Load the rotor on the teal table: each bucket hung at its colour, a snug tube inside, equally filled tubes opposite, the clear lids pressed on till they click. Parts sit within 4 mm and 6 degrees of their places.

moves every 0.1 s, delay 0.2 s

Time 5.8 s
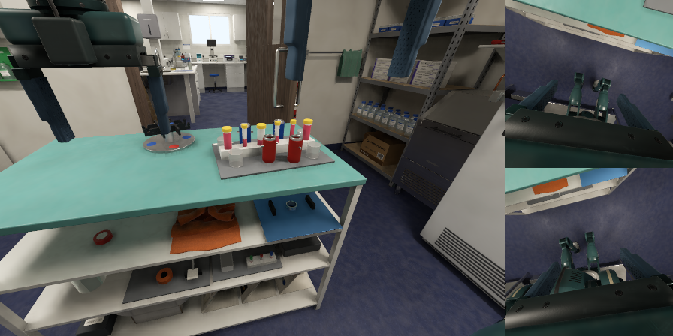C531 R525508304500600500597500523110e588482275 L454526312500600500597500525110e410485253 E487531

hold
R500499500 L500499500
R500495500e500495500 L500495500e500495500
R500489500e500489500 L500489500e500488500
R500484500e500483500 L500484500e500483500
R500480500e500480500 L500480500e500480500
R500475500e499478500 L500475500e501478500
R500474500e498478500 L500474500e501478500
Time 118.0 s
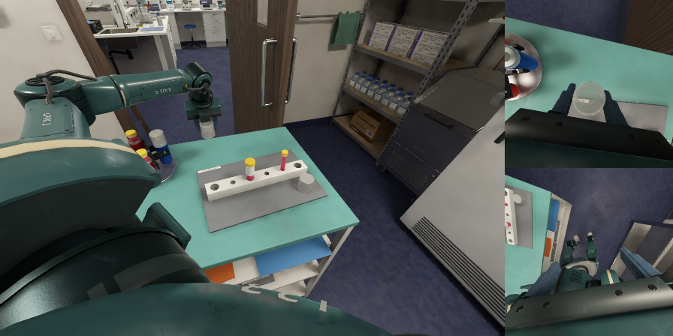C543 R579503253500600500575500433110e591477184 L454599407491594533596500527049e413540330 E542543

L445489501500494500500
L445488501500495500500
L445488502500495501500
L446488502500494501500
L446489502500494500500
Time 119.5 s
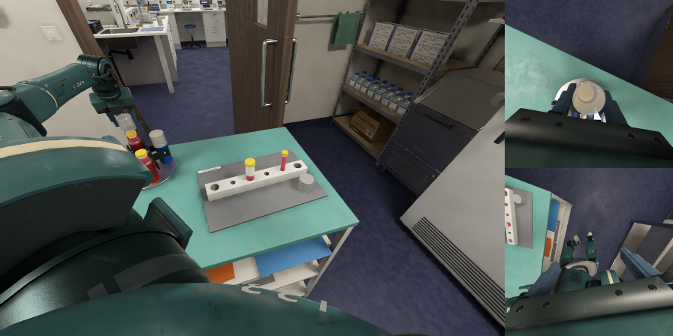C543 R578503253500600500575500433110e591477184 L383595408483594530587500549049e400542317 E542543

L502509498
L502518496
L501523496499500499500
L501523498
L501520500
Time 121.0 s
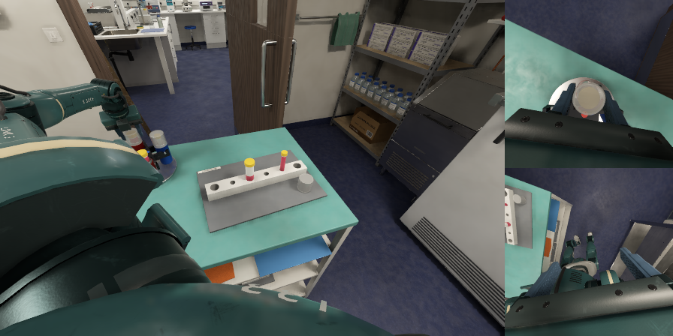C543 R579504253500600500575500433110e591477185 L383609408482593531587500549049e400542319 E542543

hold
hold
L500500500500500500500
hold
hold
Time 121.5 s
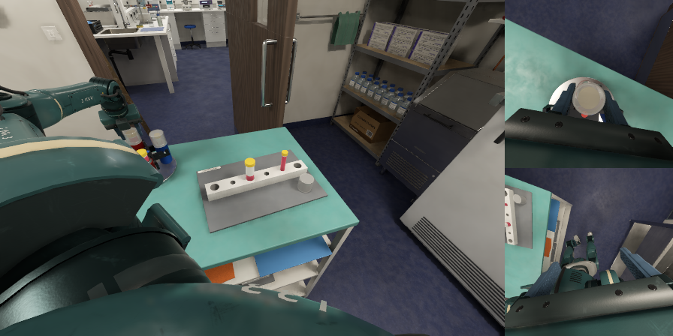C543 R579503253500600500575500433110e591477184 L383608407483594530587500549049e400542317 E542543

hold
L500500500500500500512
hold
hold
hold
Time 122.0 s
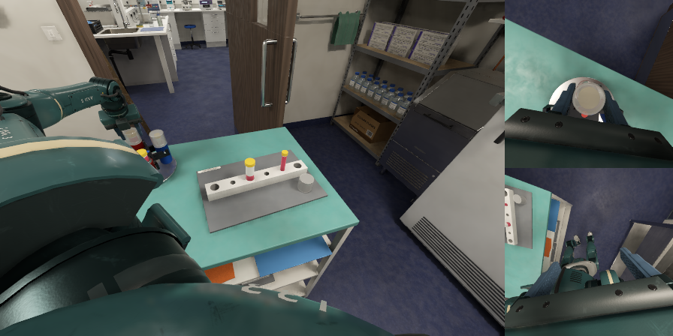C543 R579503253500600500575500433110e591477184 L383608407483594530587500549049e400542317 E542543

L500499500
L501488500499500500500
L501475499
L505465498
L510462497500500499500
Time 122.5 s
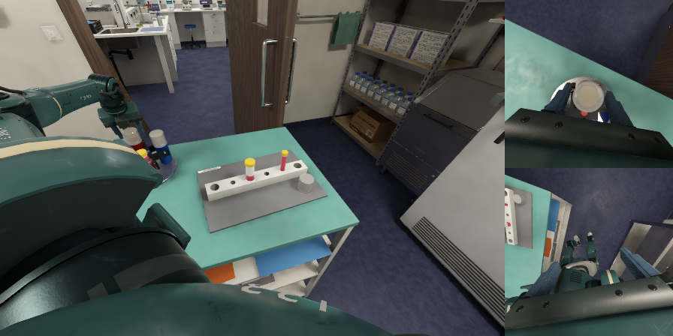C543 R579503253500600500575500433110e591477184 L384607407483594530587500549061e400541317 E542543

L521468495499501499500
L532478493498502499507
L544488490498502499500
L551496488498502499500
L556502487497503499500e501502502
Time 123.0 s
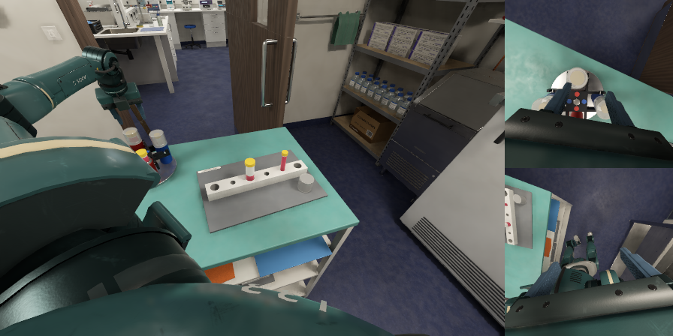C543 R579503253500600500575500433110e591477184 L392590405485595528588500548063e398541314 E542543

L557505486496503499500e504502506
L557507486496504498500e506501508
L556508486497504498500
L557509486496504498500
L557508486496504498500
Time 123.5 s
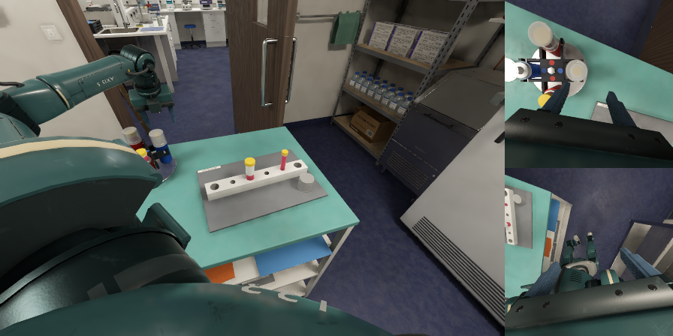C543 R579503253500600500575500433110e591477184 L424590398488596524591500542068e399540315 E542543

L556508487496504498500
L556508486496504498500
L556507486496504498500
L556507486496504498500e523498521
L556508486496504498500e526497522
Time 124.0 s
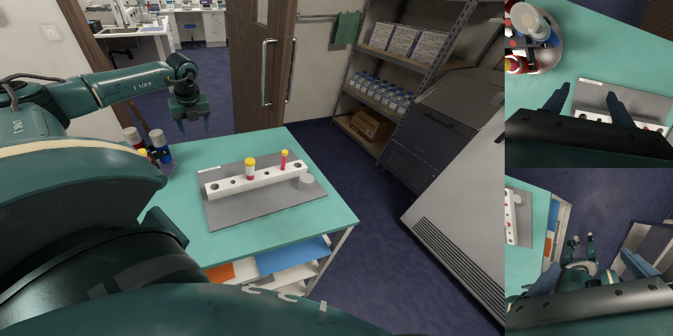C543 R579503253500600500575500433110e591477184 L454595391492598518593500536068e406540324 E542543

Re501498499 L556508486496504498500e529498522
L556508486496504498500e532500522
L556507487496504498500e534501521
L556507486496504499500e537501521
L556507486496504499500e540501518
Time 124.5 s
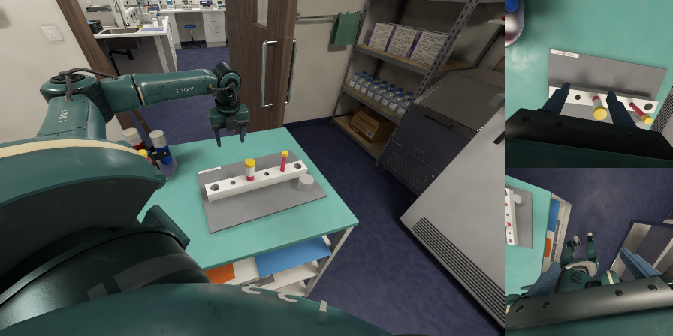C543 R579504253500600500575500433110e591477184 L484600384496599512596500529068e421541336 E542543

L556506486497504499500
L556507486496503499500
L555508486496503499500
L555508487497503498500
L555511487498503498500
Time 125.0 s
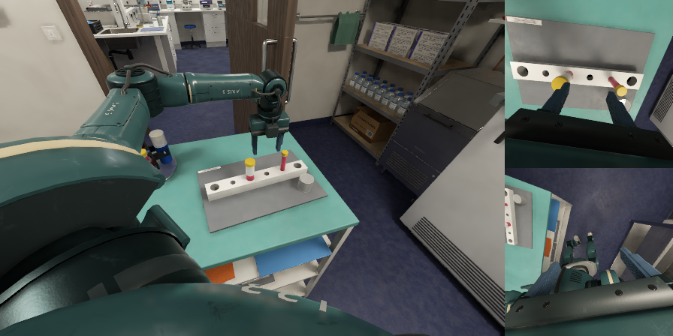C543 R578503253500600500575500433110e591477184 L511602377498600506597501523068e443541345 E542543

L554514487498503499500
L548520488498503500500
L540525490498502499500
L526526493499501499500
L513524497
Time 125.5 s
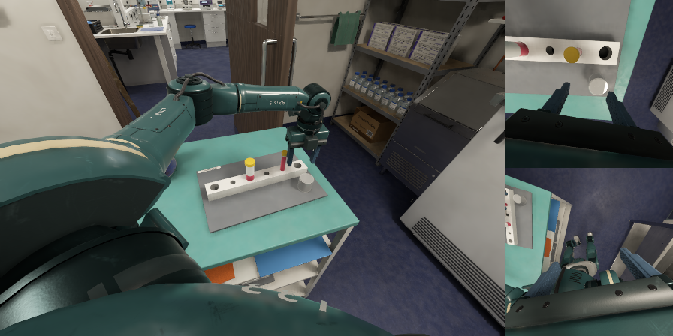C543 R579503253500600500575500433110e591477184 L539610371499600501598500518068e468545347 E542543

L505516499
hold
hold
hold
hold
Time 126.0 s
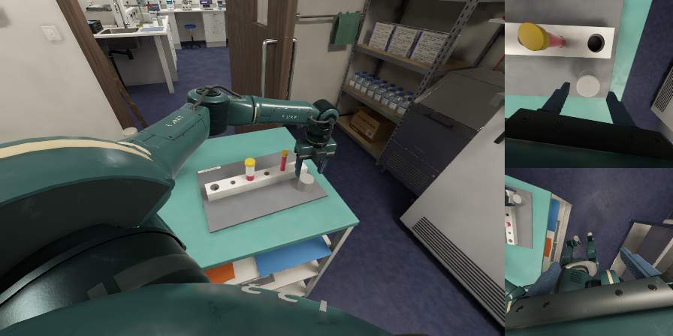C543 R579503253500600500575500433110e591477184 L547619369500600500599500517068e477550345 E542543

L499513500500501500500
L499526499
L499532499
L500526500
L500515500
L500505500
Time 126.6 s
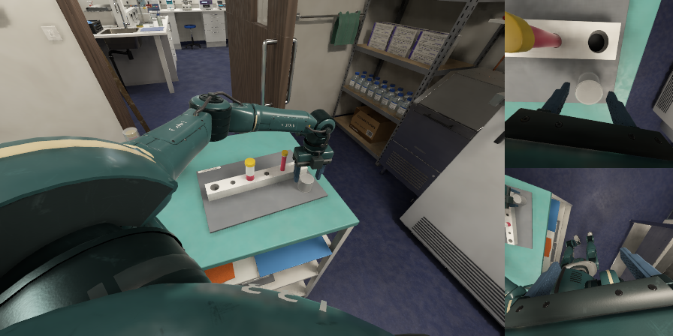C543 R579503253500600500575500433110e591477184 L546628368500600500599500516068e477554344 E542543

hold
L500500500500500500470
hold
hold
hold
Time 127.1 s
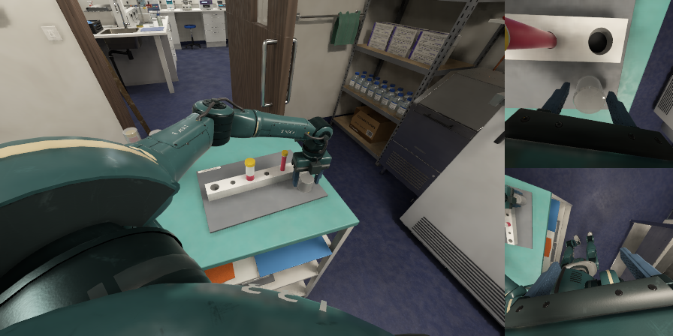C543 R579503253500600500575500433110e591477184 L546632368500600500599500516064e478556344 E542543

hold
hold
L500498500
L500486500
L498471500
L494460501e489478506
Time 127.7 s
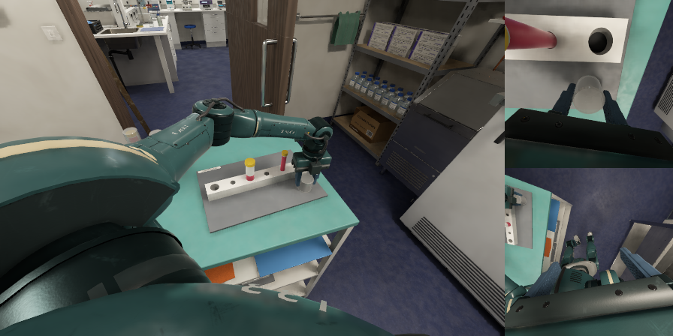C543 R579503253500600500575500433110e591477184 L546632368500600500599500516049e478556344 E542543

L488456501500499501500
L480458502499498501500
L474464502499497500500
L466470503500497500500
L459476503500497500500
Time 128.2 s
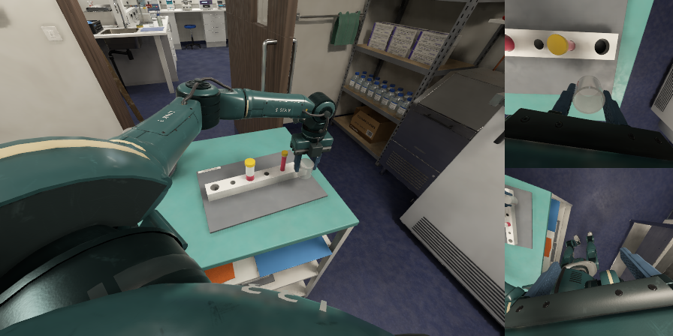C543 R578503253500600500575500433110e591477184 L543614369500600500599500517049e471546346 E542543

L453482503500496500500
L449488504499495501500
L446492504499495501500
L445495504500494501500
L444495504500494500500
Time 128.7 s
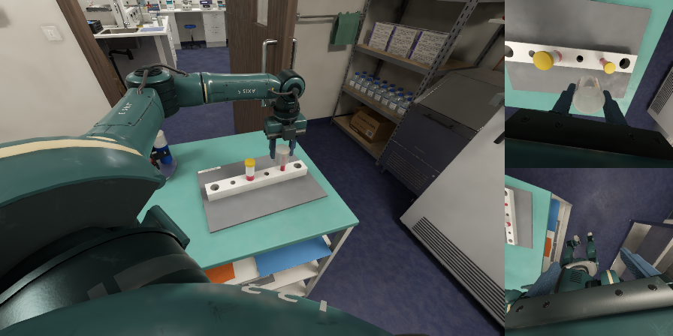C543 R579503253500600500575500433110e591477184 L519601370500600500597500525049e448541346 E542543

L444495504500494500500
L444495504500494500500
L444495504500494501500
L444494504499493501500
L444494505499493501500
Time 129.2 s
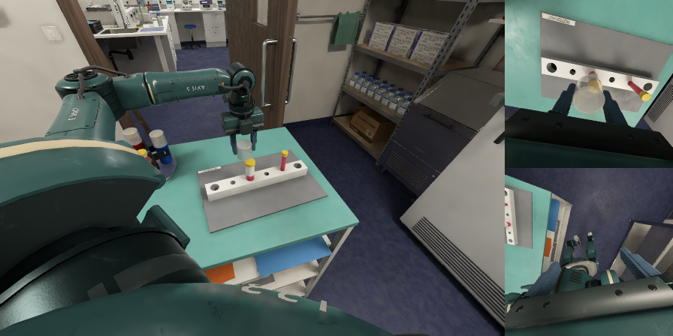C543 R579503253500600500575500433110e591477184 L493598372501600500594500534049e423541337 E542543

L444495505500494500500
L443495504500494500500
L443495504500494501500
L444494504500494501500e477502474
Re499501501 L444494504500494500500e481505475
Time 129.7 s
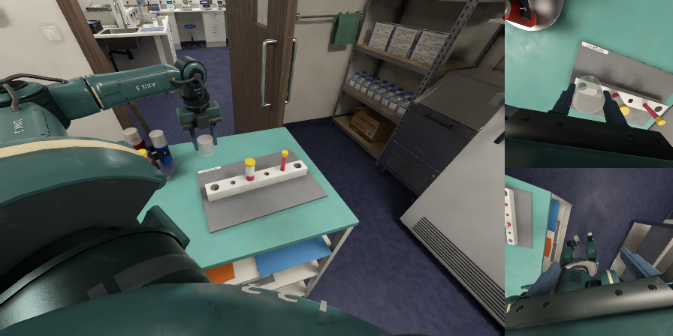C543 R579503253500600500575500433110e591477184 L460595374500600499589500546049e405540323 E542543

L444495504500494500500
L444496505500494501500
L444497504500495501500
L446499504500496501500
L449503504500496500500e494502487
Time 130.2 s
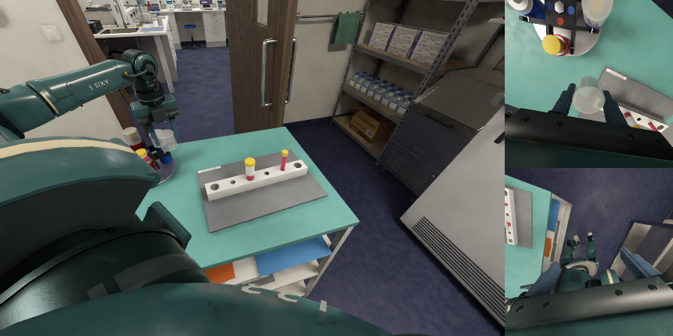C543 R578503253500600500575500433110e591477184 L430592376500600499583500555049e395541310 E542543

L463507503e497504491
L477510502501498501500
L490508501
L497504500
L500500500
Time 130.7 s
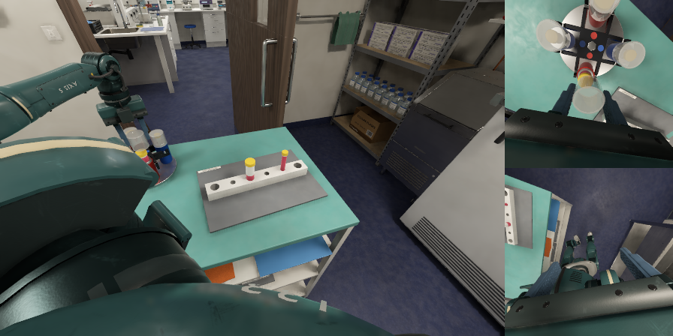C543 R578503253500600500575500433110e591477184 L408594377500600499580500560049e392542304 E542543

hold
L500501500
L500509498500500499500
L500518496
L500523497499500499500
L500524499
